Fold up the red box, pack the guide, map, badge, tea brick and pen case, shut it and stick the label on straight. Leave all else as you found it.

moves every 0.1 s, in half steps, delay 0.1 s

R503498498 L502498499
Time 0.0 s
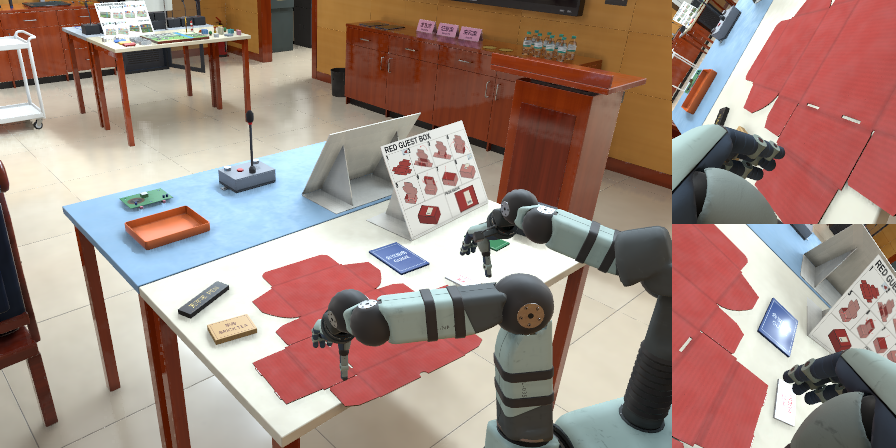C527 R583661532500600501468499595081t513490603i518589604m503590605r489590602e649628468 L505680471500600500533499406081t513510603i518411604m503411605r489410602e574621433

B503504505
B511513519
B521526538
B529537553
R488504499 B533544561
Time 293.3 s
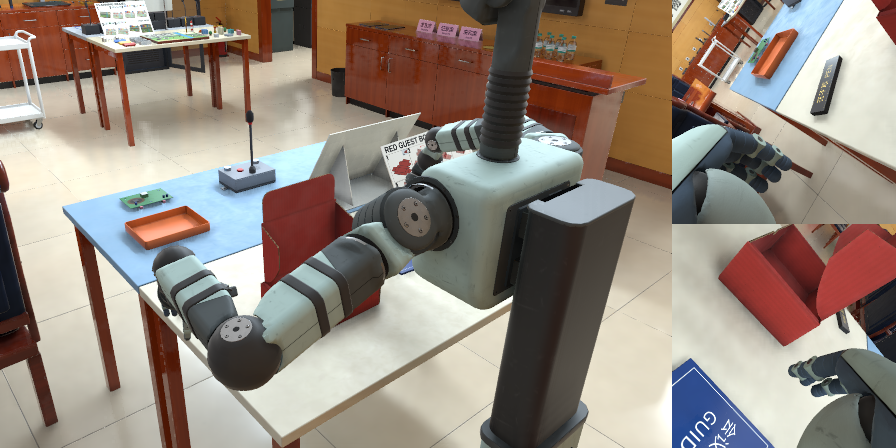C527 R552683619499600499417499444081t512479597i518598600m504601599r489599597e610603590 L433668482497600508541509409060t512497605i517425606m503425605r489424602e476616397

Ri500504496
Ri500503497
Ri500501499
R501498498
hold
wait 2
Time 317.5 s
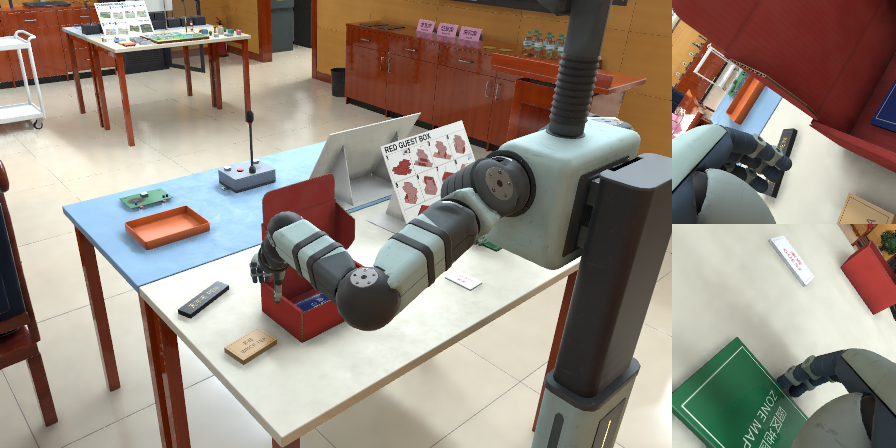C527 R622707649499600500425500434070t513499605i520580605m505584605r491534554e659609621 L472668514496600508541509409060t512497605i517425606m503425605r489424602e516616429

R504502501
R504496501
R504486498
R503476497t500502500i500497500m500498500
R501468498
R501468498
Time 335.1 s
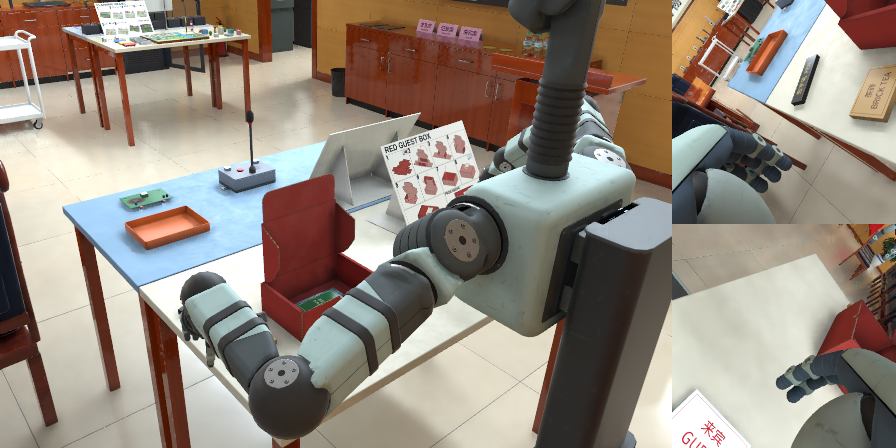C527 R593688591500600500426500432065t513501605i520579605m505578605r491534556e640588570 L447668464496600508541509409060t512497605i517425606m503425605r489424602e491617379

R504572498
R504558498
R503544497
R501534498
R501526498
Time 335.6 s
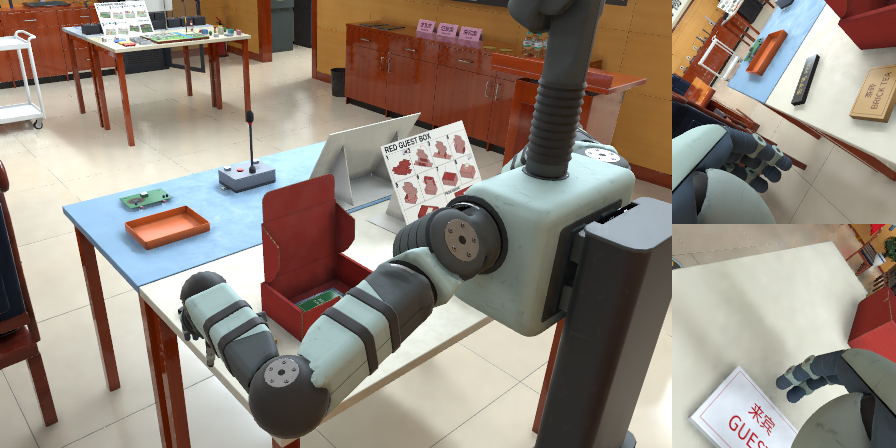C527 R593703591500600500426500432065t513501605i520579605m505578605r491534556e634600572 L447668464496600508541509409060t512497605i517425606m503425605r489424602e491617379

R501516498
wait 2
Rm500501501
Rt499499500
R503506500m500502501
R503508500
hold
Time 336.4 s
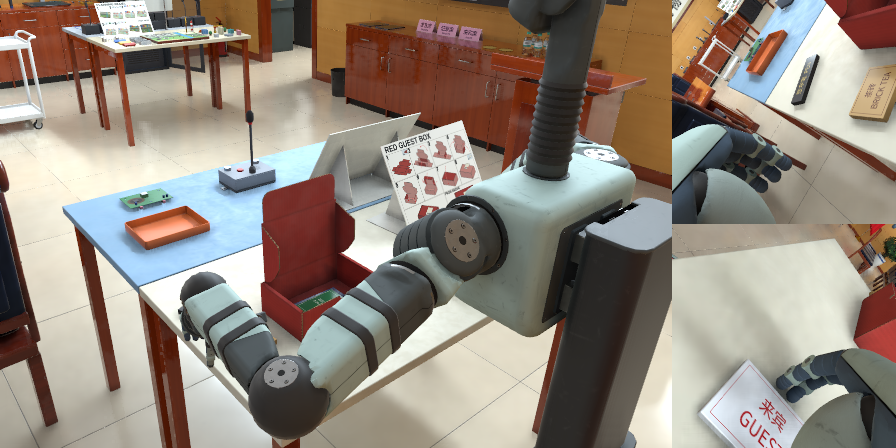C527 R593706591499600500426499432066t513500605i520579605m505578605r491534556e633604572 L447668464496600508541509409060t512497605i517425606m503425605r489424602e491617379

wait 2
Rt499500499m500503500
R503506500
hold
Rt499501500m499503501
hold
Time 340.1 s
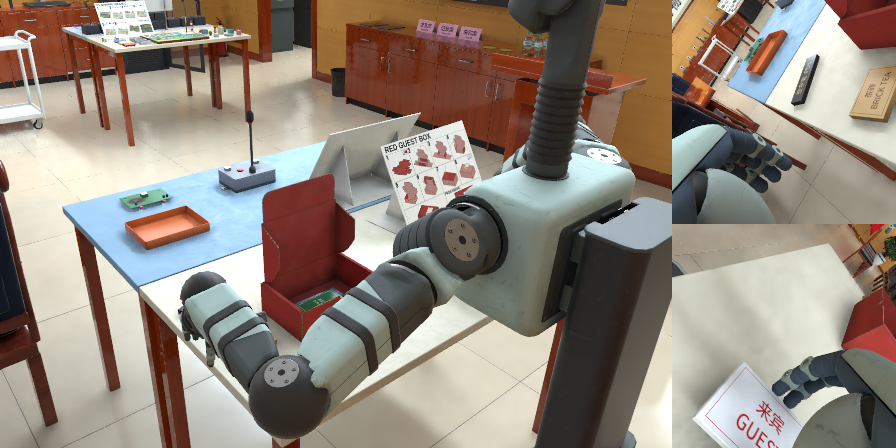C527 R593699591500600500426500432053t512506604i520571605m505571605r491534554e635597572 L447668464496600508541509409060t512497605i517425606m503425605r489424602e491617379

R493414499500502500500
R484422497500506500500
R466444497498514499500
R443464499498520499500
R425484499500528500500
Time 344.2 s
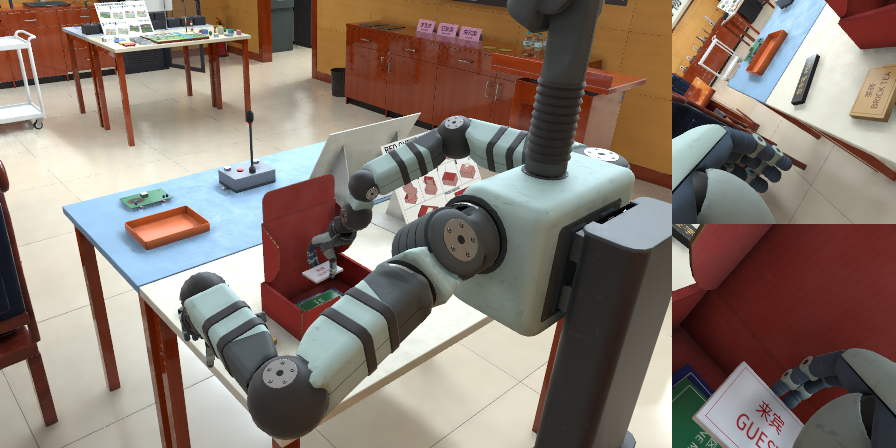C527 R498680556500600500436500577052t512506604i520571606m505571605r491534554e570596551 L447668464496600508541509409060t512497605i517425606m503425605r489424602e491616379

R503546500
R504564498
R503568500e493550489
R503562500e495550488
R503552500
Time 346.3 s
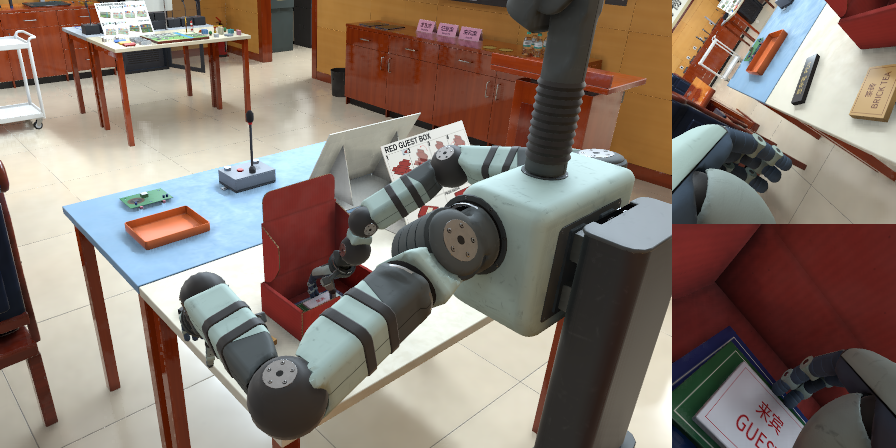C527 R498702555500600500436500577054t512505604i520571606m505572605r491534554e568611547 L447668464496600508541509409060t512497605i517425606m503425605r489424602e491616379

Rt500496500i500506500m500505500r500500501
Rm500505500
hold
Rr500500501
hold
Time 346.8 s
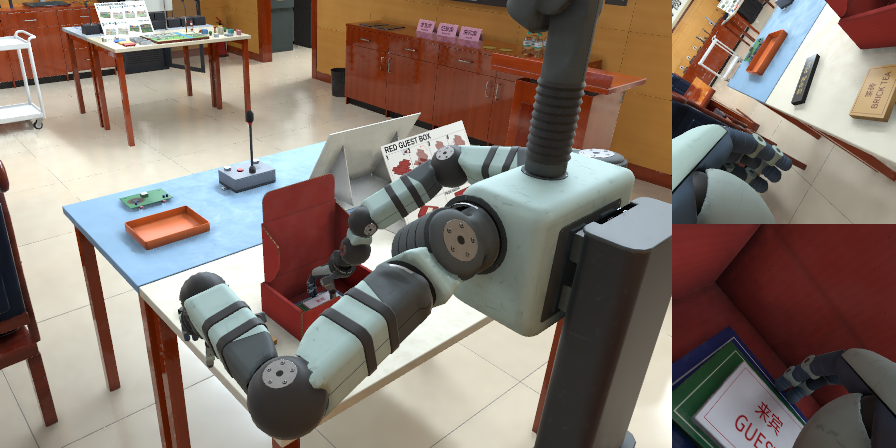C527 R498702555500600500436500577064t512501604i520577606m505578605r491534555e568611547 L447668464496600508541509409060t512497605i517425606m503425605r489424602e491616379

hold
R503466500 L511510543498492499500t500504500i500496500m500496500r500496500
R503438500 L520522585497482497500t500507500i500492500m500492500r500492500
R507428501 L522522592497480497500t500510499i500492500m500489500r500491500
R514440499 L518520575498482499500i500492499r500492500e422366605
R522442492 L519520574498482499500m500495500e434392628
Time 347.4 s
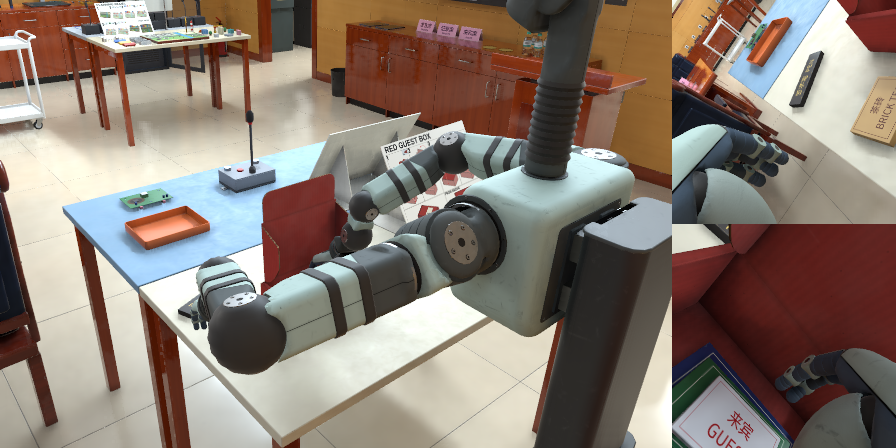C527 R499691555500600500436500577064t512501604i520577606m505578605r491534555e569604550 L449672479497600505551506414076t512505604i517416606m503416605r489416602e479601389

R545450483500498500500 L524524586498480496500e445422652
R568460479502496501500 L527526598498480496500e459446672
R587472477502494501500 L528528607497478497500e476470674
R595480481 L528530610497478497500
R595486499500496500500e557486541 L526530608498478496500
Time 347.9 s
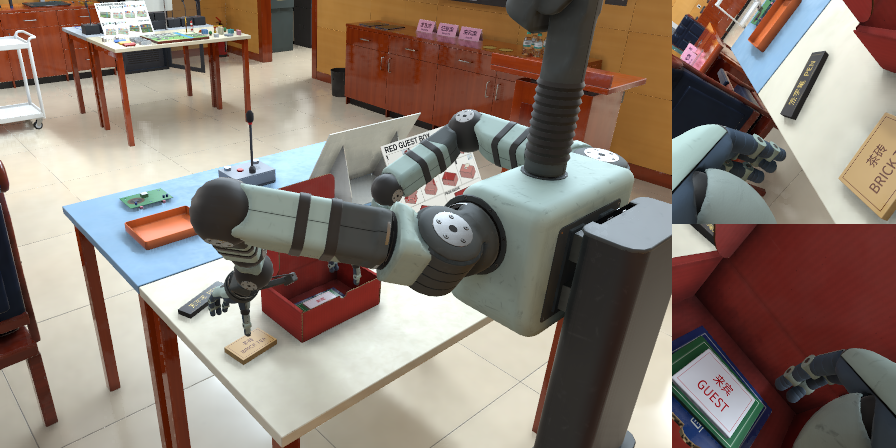C527 R511681551499600501434499575064t512501604i520577606m505578605r491534555e577594557 L454679499498600502565502424081t512508604i517413605m503413605r489413603e468582428

R590492521502494501500e573492546 L524526596498480496500
R586496544502494501500e592494549 L516514558498486499500
R583498560502494501500
R579498564
R571498568502496501500
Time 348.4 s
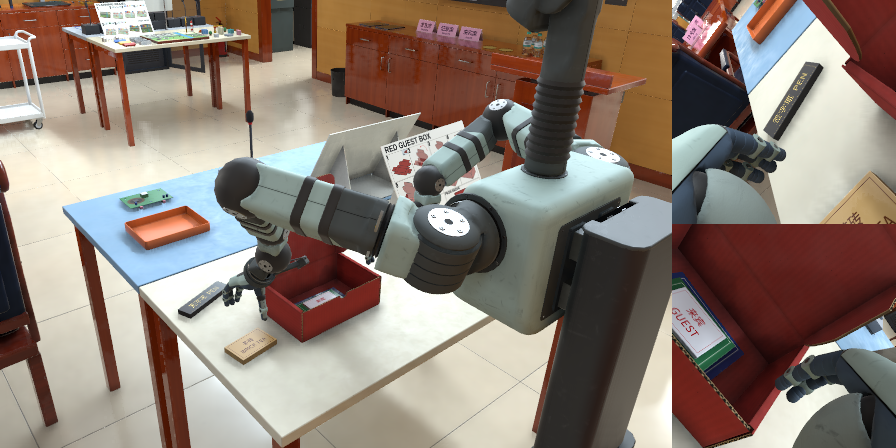C527 R536679561498600502430497571064t512501604i520577606m505578605r491534555e598591568 L459684518500600500575500434081t512508604i517413605m503413605r489413603e471585454

R559500576502494501500
R546500588502494501500e599506510
R534498594502494501500
R529496590500494503500
R542492575502494501500
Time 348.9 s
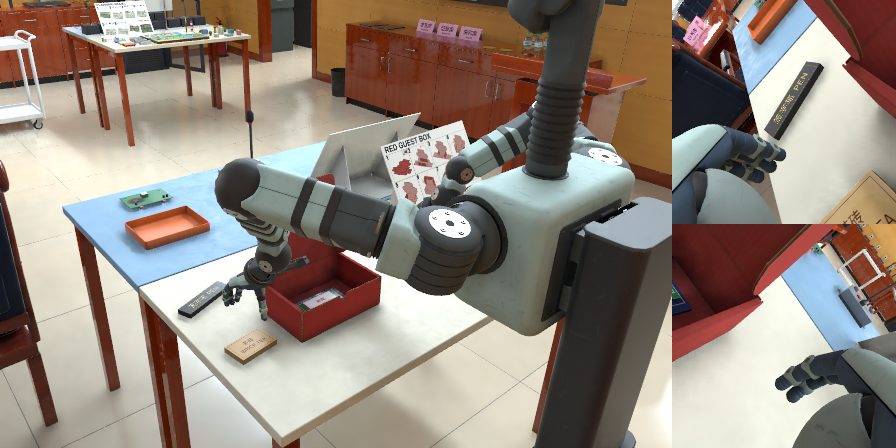C527 R549679582497600503427495568064t512501604i520577606m505578605r491534555e624591572 L459684518500600500575500433081t512508604i517413605m503413605r489413603e471585453

R560490556502494501500
R579484533
R595480517502496501500
R600478509502494501500
R601478507502494501500
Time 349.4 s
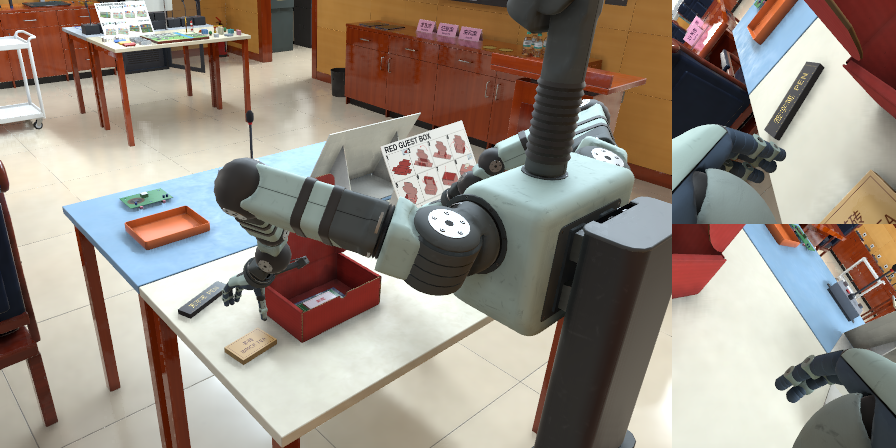C527 R568676593495600504424494564064t512501604i520577606m505578605r491534555e646590568 L459684518500600500575500433081t512508604i517413605m503413605r489413603e471585453

R600478509502496501500
R600478509502496501500
R599480507502494501500
R601480507502494501500e581560419
R603478508502494501500e566554419
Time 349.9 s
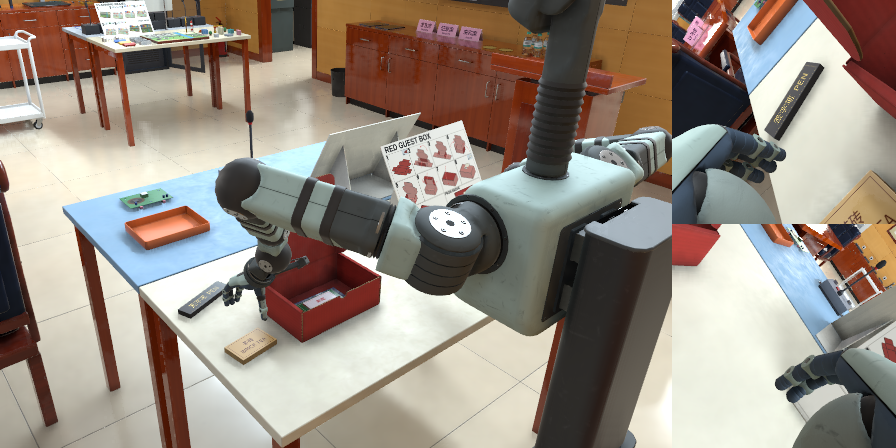C527 R594670596493600505421492560064t512501604i520577606m505578605r491534555e675600551 L459684518500600500575500433081t512508604i517413605m503413605r489413603e471585453

R596480507500496500500e547540432
R557486504e522522464
R518494500e505508491
hold
hold
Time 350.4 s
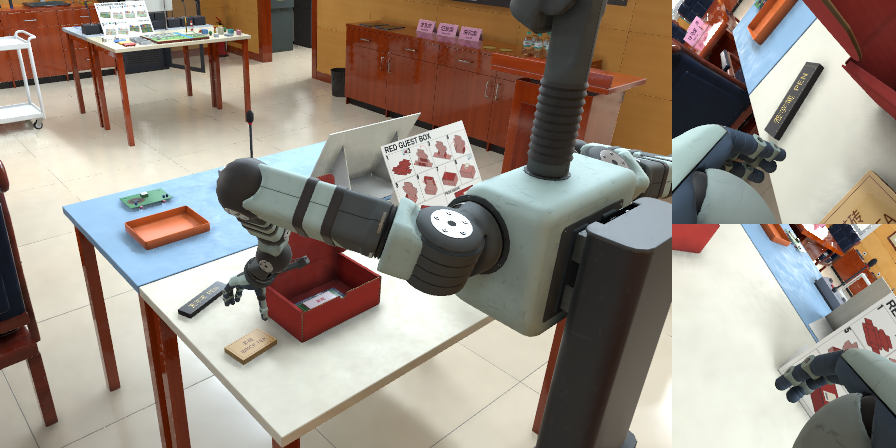C527 R610667597493600505419491558064t512501604i520577606m505578605r491534555e685609537 L459684518500600500575500434081t512508604i517413605m503413605r489413603e471585453

hold
hold
R498498496
hold
R497498497 L500500497
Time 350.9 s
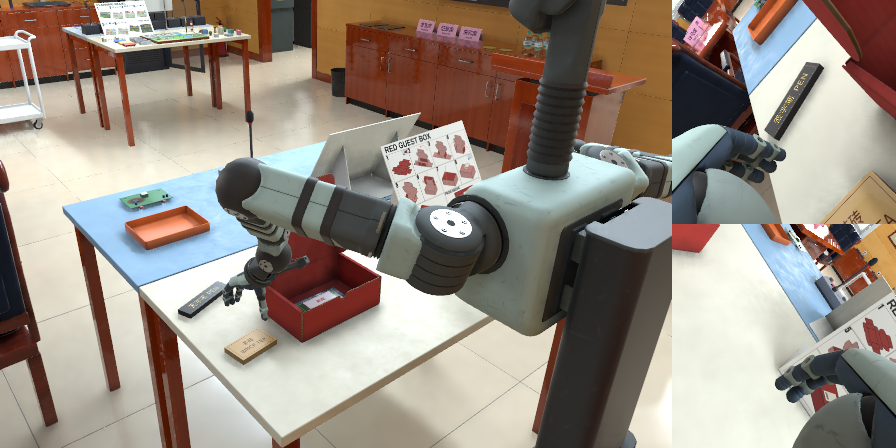C527 R609667597493600505419491559064t512501604i520577606m505578605r491534555e685609537 L459684518500600500575500433081t512508604i517413605m503413605r489413603e471585453

hold
hold
hold
L499540492
L499580489
L498592490
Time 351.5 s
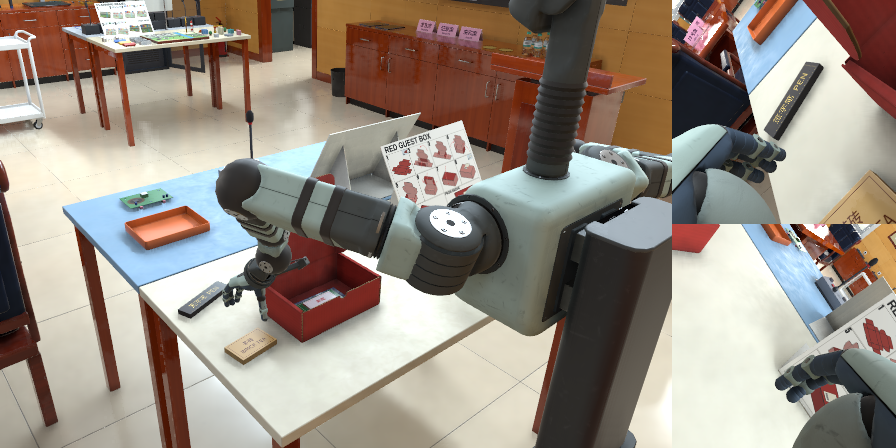C527 R609667597493600505419491559064t512501604i520577606m505578605r491534555e685609537 L459687518500600500575500434081t512508604i517413605m503413605r489413603e470587454

L498578496
L500558497
R501498496 L501542496
L501522496
hold
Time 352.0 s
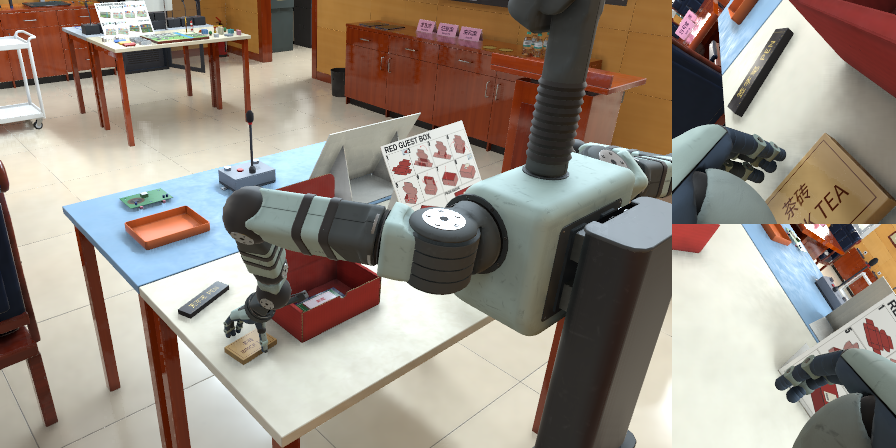C527 R609667597493600505419492559064t512501604i520577606m505578605r491534555e685609537 L458705517500600499575500433081t512508604i517413605m503413605r489413603e472599459

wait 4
L498498499
hold
hold
hold
Lt500493501i500504501m500503500r500502500
Lt500492501i500508500m500507500r500506500
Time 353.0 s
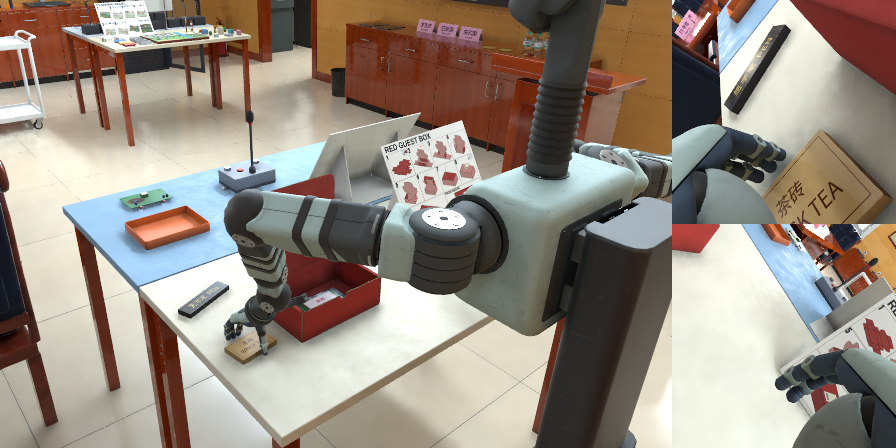C527 R609667597493600505419492559064t512501604i520577606m505578605r491534555e685609537 L458706517500600500575500433081t512508604i517413605m503413605r489413603e472600460

Lt500492501i500511500m500510500r500509500
Lt500499500i500506500m500502500r500506500
Lt500493500i500500501m500501500r500506500
Lt501487500i500502501m500502500r500505500
Lt501482500i500506501m500505500
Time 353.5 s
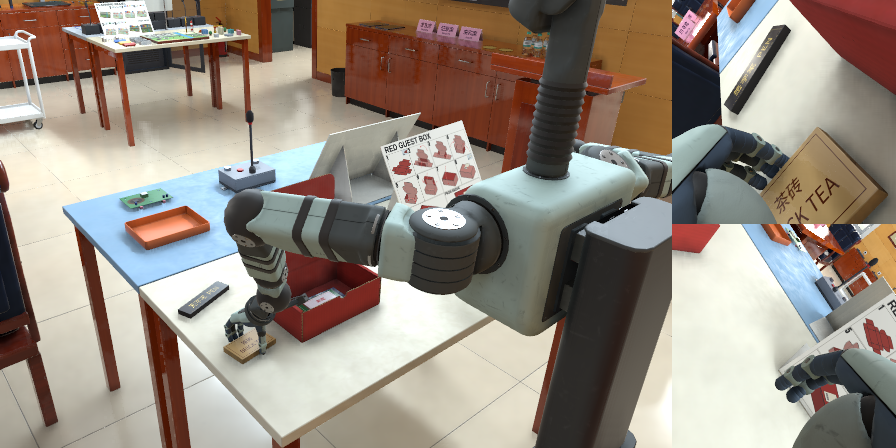C527 R609667597493600505419492559064t512501604i520577606m505578605r491534555e685609537 L458706517500600500575500433067t512500605i517422606m503419605r489421603e472600460

Li500507500r501501500
Lt500486500i500508500m500504500r501502500
hold
hold
L500490500
L501478498t499486499
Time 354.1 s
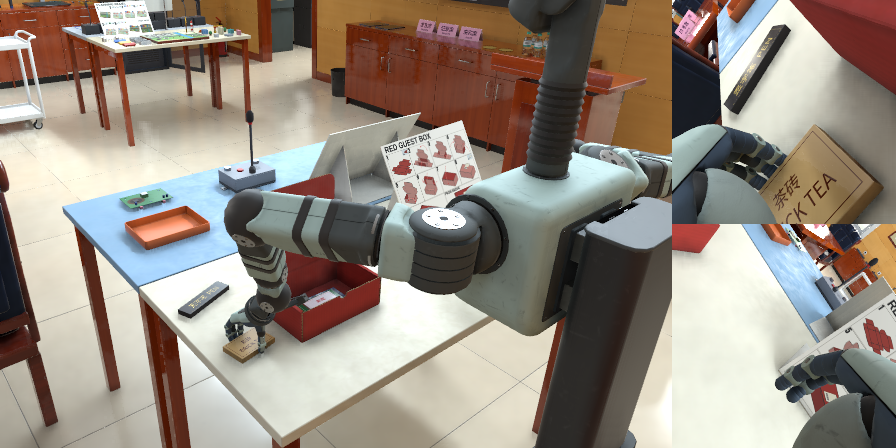C527 R609667597493600505419492559064t512501604i520577606m505578605r491534555e685609537 L458706517500600500575500433061t513495605i517422606m503422605r490422602e472600460

L500464497
L500452497e493472484
L500436497
L500420497
L495416490
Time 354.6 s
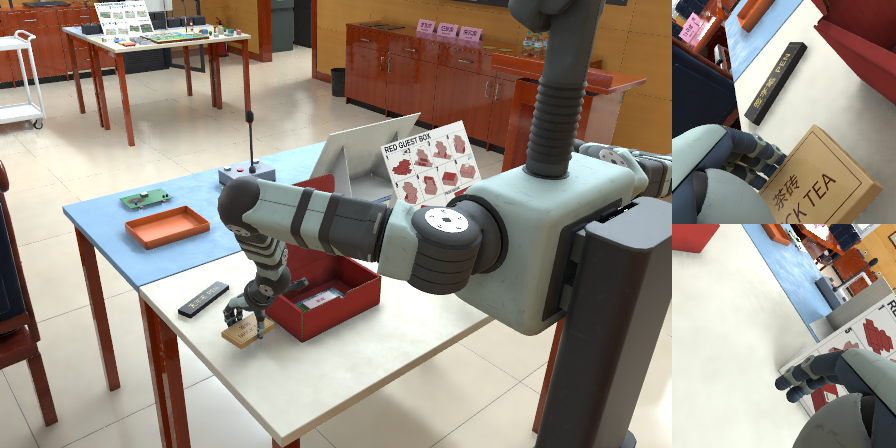C527 R609667597493600505419492559064t512501604i520577606m505578605r491534555e685609537 L458694517500600500575500433061t513495605i517422606m503422605r490422602e470593456

L493422484
L501446474500502500500
L515470470500504500500
L543490474500504500500
L573498485500504500500e502498507
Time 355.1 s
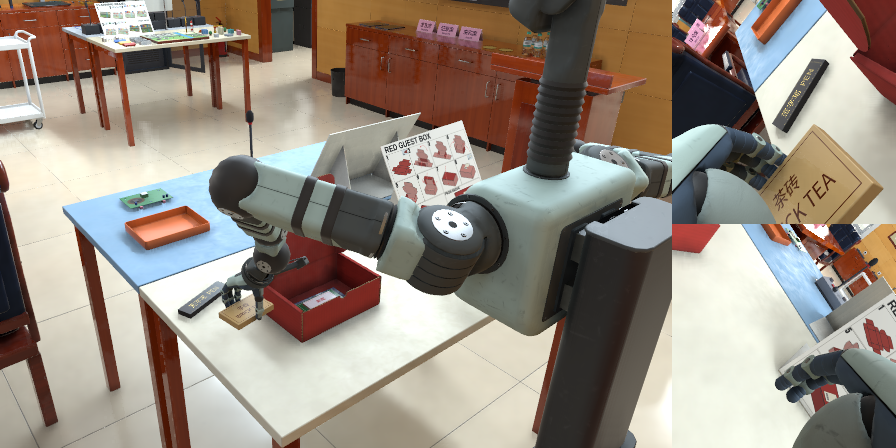C527 R609667597493600505419492559064t512501604i520577606m505578605r491534555e685609537 L459681513500600500574500433061t513495605i517422606m503422605r490422602e470582447

R501498498 L592500502500506500500
L598500517498506499500
L594498537498506499500
L587500552500504500500
L583500560500504500500
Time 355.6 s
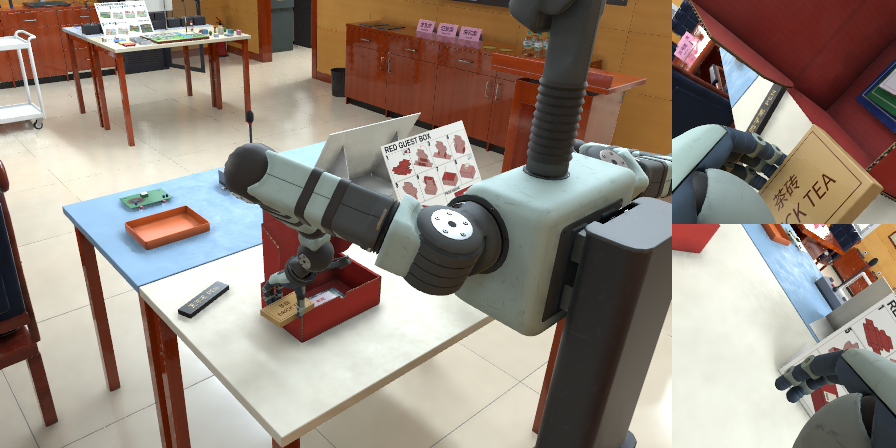C527 R609667597493600505419492559064t512501604i520577606m505578605r491534555e685609537 L483680516500600500570500429061t512495605i517422606m503422605r490422602e473581458

L579500564500504500500e549512588
L567500570500506500500
L551498577500506500500
L526498584500506500500
L505500593501506498500
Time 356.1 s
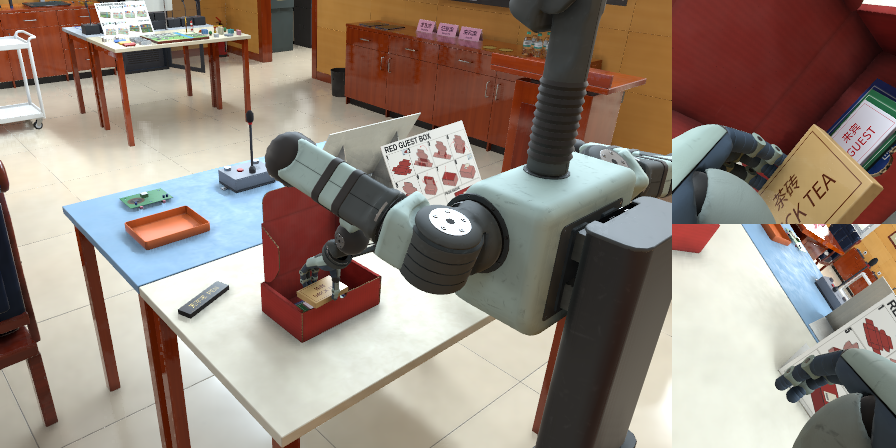C527 R609667597493600505419492559064t512501604i520577606m505578605r491534555e685609537 L500681535500600499567500426061t512495605i517422606m503422605r490422602e486583480

L490500599
L485498595502504501500
L492498559502504501500
hold
hold
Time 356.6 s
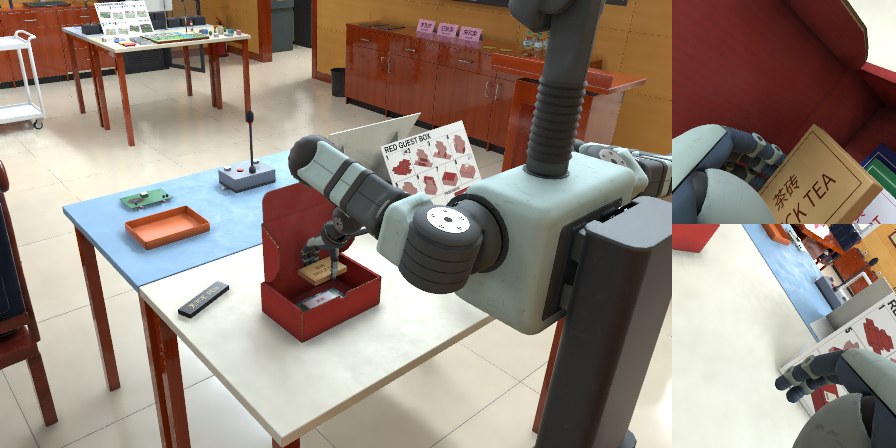C527 R609667597493600505419492559064t512501604i520577606m505578605r491534555e685609537 L499681556500600499564500424061t512495605i517422606m503422605r490422602e495587489

hold
hold
L498498499
L498510499
L500530497
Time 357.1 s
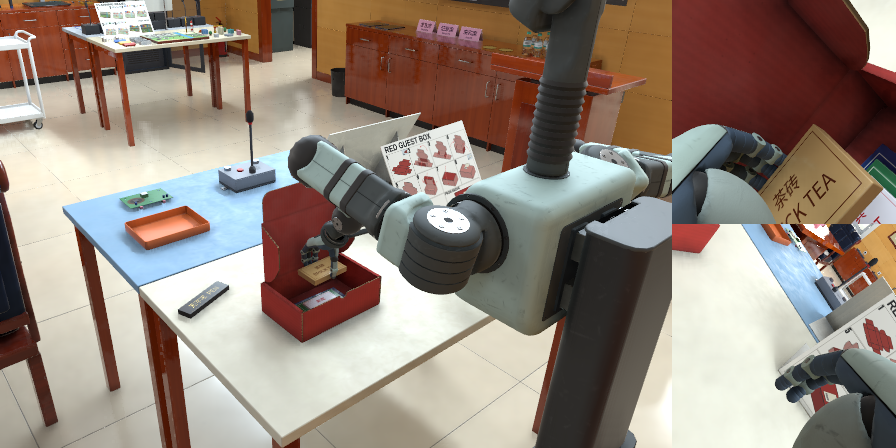C527 R609667597493600505419492559064t512501604i520577606m505578605r491534555e685609537 L499681556500600500564500423061t512495605i517422606m503422605r490422602e495587489

L501548496
L501558498
L500560497t501486500i500509501r499503500
L500550497e505546504
L500538497
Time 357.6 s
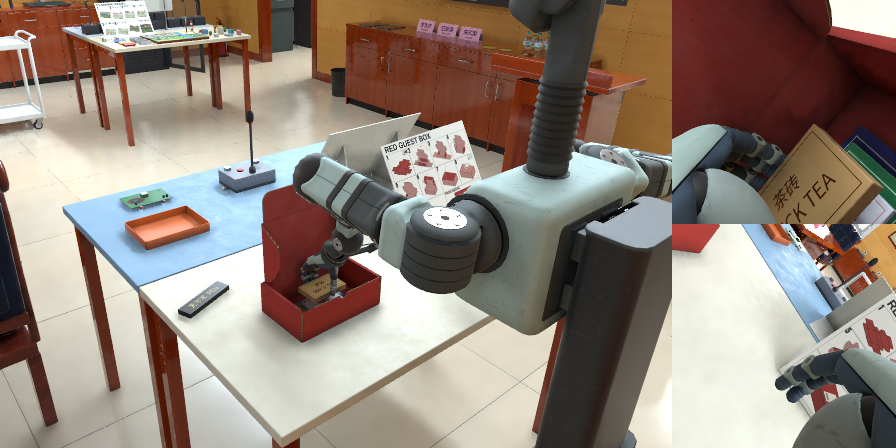C527 R609667597493600505419492559064t512501604i520577606m505578605r491534555e685609537 L499693556500600500564500423061t513495605i517422606m503422605r489422602e497596491

L500528497
L501518496
hold
hold
hold
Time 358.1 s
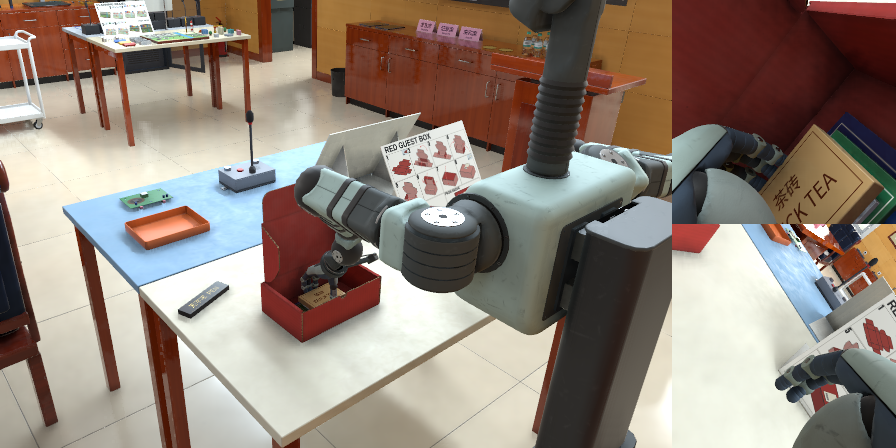C527 R609667597493600505419492559064t512501604i520577606m505578605r491534555e685609537 L499700556500600500564500423061t513495605i517423606m503422605r489423602e497602491

L500498497t500493500i500504500m500502500r500501500
Lt499500500i500501500m500501500r500500501
Lt500501500i500499500m500499500r500499500
Lr500499500
Lt501500500i500499500m500498500r500499500
Lt500501500i500499500m500498500r500498500
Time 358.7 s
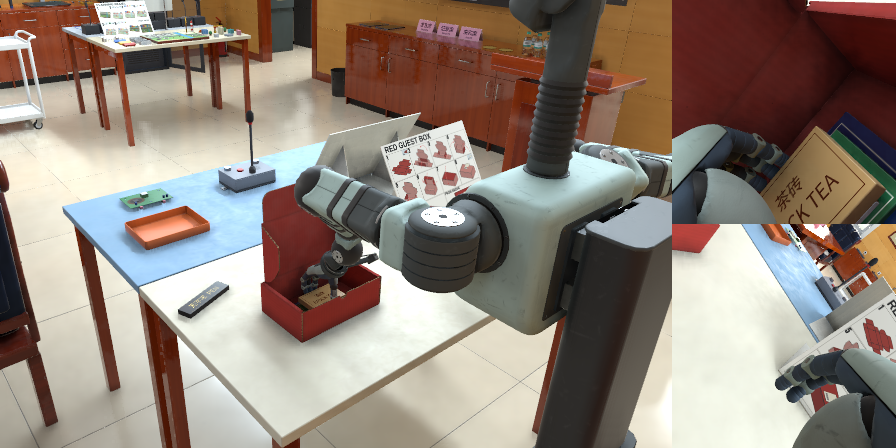C527 R609667597493600505419492559064t512501604i520577606m505578605r491534555e685609537 L499700556500600500564500423064t513498605i517421606m503421605r489422602e497602491

Lt500504500i500496500m500495500r500495500
Lt500504500m500496500
Lt500505500i500497500
Lt500504500
Lr501499500
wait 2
L500468497
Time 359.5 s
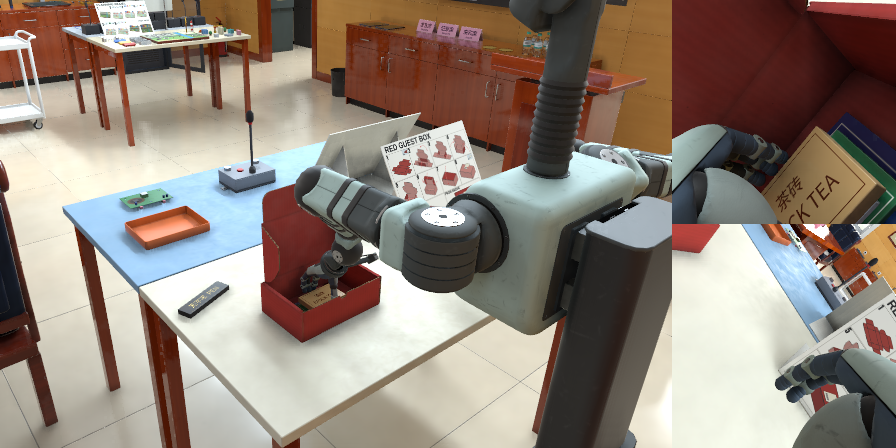C527 R609667597493600505419492559064t512501604i520577606m505578605r491534555e685609537 L499700556500600500564500423076t513505605i518416606m503417605r489416603e497602491

L501438496
L502424486500498500500
L504430467500496500500
L508446441500494500500
L509464418500492500500
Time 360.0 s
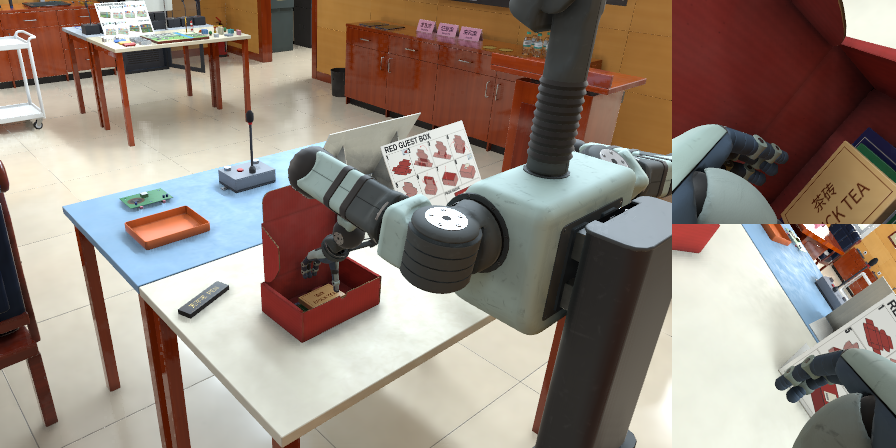C527 R609667597493600505419492559064t512501604i520577606m505578605r491534555e685609537 L499687553500600500565500424076t513505605i518416606m503417605r489416603e494591489

L506476406498492499500
L497484404498490499500
L477490410500490500500e464486456
L456494416500490500500e456492444
L437498423498490499500e452492433
